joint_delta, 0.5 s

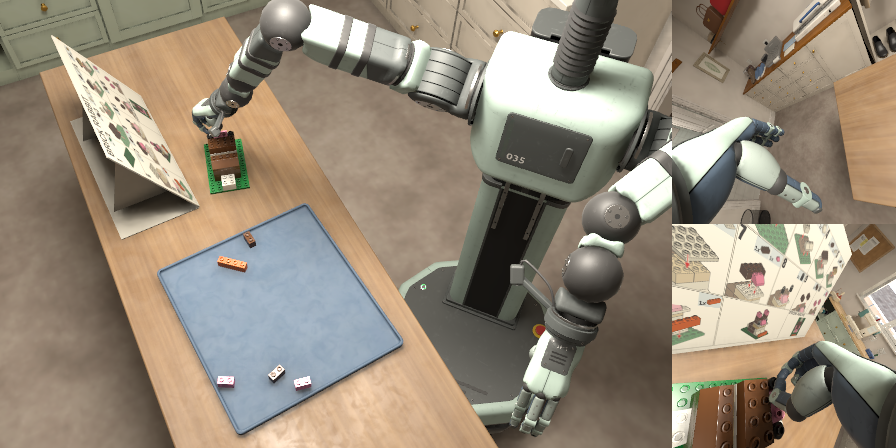R joints 145 58 -67 93 -1 11 26, 120 -731 99, 1 0 -100, -16 -99 0, 0, tips 14 33 90, 17 42 91, 6 36 60, -8 34 53. L joints 152 4 31 94 32 -22 -2, 571 91 390, 0 0 -100, -100 0 0, 81, tips 13 10 103, 18 -89 104, 3 -89 105, -11 -90 102. Torso joints 794. Base. Camera 996 -12 1280, -53 -23 -82, -41 91 0

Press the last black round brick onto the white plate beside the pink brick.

R490510517490513495497500t501502499i500498499m500500498r500500498 B500500500
